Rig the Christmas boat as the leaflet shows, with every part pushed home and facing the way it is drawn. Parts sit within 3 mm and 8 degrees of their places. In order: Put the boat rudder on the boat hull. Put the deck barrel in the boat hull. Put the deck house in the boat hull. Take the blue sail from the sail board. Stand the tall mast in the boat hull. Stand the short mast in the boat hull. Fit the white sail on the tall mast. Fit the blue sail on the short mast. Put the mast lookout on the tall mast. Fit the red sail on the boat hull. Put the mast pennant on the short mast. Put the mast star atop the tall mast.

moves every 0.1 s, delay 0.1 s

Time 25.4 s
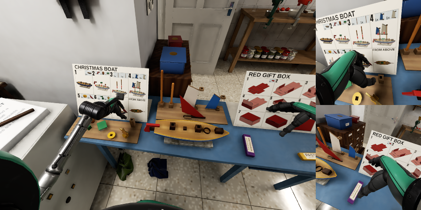C547 R614612329459590512511492599096t515488623i521606624m504606625r487607622l472604602e601589224 L449631358537591517537503407034t515486624i515421626m506456575r490459566l479461559e413604246 E512545

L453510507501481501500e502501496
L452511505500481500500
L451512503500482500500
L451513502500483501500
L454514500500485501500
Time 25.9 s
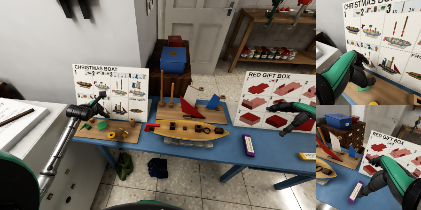C547 R614612329459590512511492599096t515488623i521606624m504606625r487607622l472604602e601589224 L422637362529591529566503425034t515486624i515420626m506456575r490459566l479461559e415604244 E512545

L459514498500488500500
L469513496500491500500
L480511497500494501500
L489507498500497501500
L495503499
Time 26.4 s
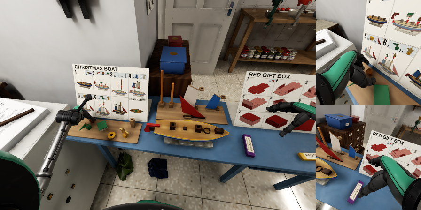C547 R614612329459590512511492599096t515488623i521606624m504606625r487607622l472604602e601589224 L403644361522591534580503440034t515486624i515420626m506456575r490459566l479461559e415605244 E512545

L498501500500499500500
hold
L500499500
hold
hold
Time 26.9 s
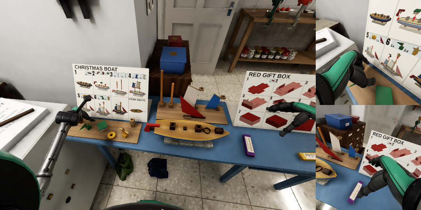C547 R614612329459590512511492599096t515488623i521606624m504606625r487607622l472604602e601589224 L401645361522591535581503441034t515486624i515420626m506456575r490459566l479461559e416605244 E512545

hold
L491495500
L481491500
L473493500500501500500e482492501
L470499500e481491501
L474504500
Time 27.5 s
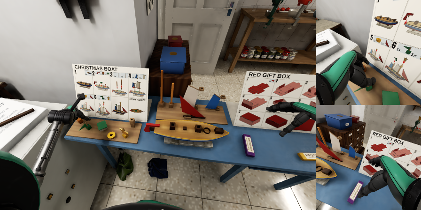C547 R614612329459590512511492599096t515488623i521606624m504606625r487607622l472604602e601589224 L394643361522591535580503441034t515486624i515420626m506456575r490459566l479461559e411603244 E512545

L482506500
L490504500
L496502500
L498501500
hold
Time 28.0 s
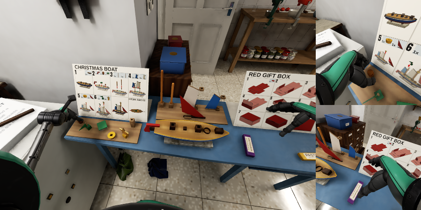C547 R614612329459590512511492599096t515488623i521606624m504606625r487607622l472604602e601589224 L385645361522591535580503440034t515486624i515420626m506456575r490459566l479461559e407601244 E512545

hold
hold
L500508500t500495500i500505500
L499516500501500501500
L499516500501499501500t500495500i500505500
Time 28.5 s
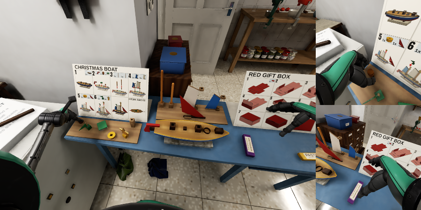C547 R614612329459590512511492599096t515488623i521606624m504606625r487607622l472604602e601589224 L385647361522591535580504441030t515484624i515423626m506456575r490459566l479461559e407601245 E512545

L499511500t500496500i500506500
L500506500t500496500i500506500
Lt500496500i500506500
Lt500496500i500506500
Lt500496500i500506500
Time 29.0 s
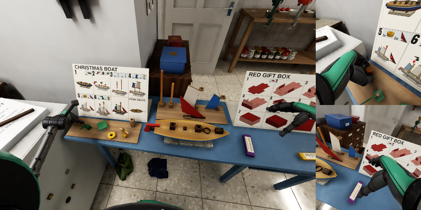C547 R614612329459590512511492599096t515488623i521606624m504606625r487607622l472604602e601589224 L385652361521591536581504441019t515478624i515432626m506456575r490459566l479461559e409602245 E512545

Lt500496500i500506500
Lt499496500i500506500
Lt499495500
Lt500497499i501505498m500500499
Lt501493498i502509497m500500497r500500498l500500498
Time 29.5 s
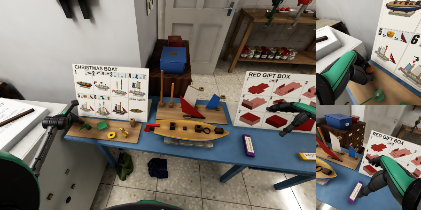C547 R614612329459590512511492599096t515488623i521606624m504606625r487607622l472604602e601589224 L385651361521591536581505441013t515474625i515437626m506456575r490459566l479461559e409602245 E512545

Lt501488497i502513496r500500497
L500498500t501487497m500500497r500500497l501500497
L502490500500501500500t501486497m500500497r500500497
L505481499m500500497r500500497l501499498
L516476498500503500500i502513496m500500497r500500497l500500498
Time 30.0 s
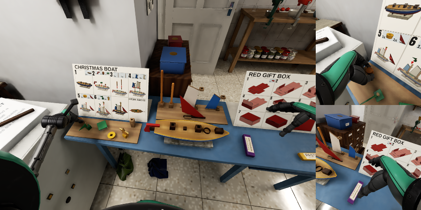C547 R614612329459590512511492599096t515488623i521606624m504606625r487607622l472604602e601589224 L385649361521591535580505441011t515473624i516439626m506456570r490459562l479461556e409602245 E512545

L528474496500505500500m500500497r500500497l500500498
L539475494500506500500m500500497l500500498e501501490
L546477493500507499500m500500497r500499497l500499498
L549480492499508499500
L550482493499509500500m500500497l500499498
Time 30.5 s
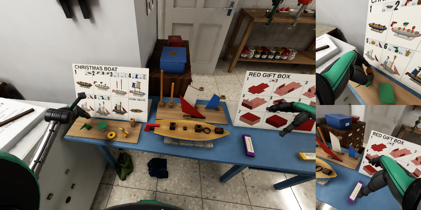C547 R614612329459590512511492599096t515488623i521606624m504606625r487607622l472604602e601589224 L404635358524591533574505433011t515473624i516439626m507456565r490459558l479460553e410602240 E512545

L551485493500510500500
L551487492500510499500m500499498r500499499l500499499
L552487492500510499500e505502500
L552488493500510500500e505502503
L551489493499510500500e507503505
